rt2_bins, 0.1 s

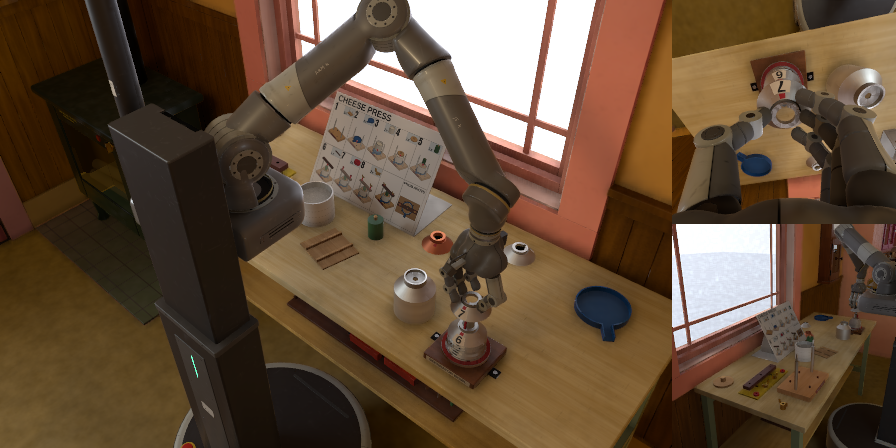R 291 -446 206, 1 4 -100, 22 97 4, 37, tips 0 -29 175, 30 23 177, 0 31 179, -30 23 177. Base. Camera -569 -915 1219, 54 55 -64, 68 -73 -5

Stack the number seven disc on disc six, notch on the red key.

0 128 128 121 128 128 132 218 128 128 128 128 128 128 128 128 128 128 128 128 128 128 128
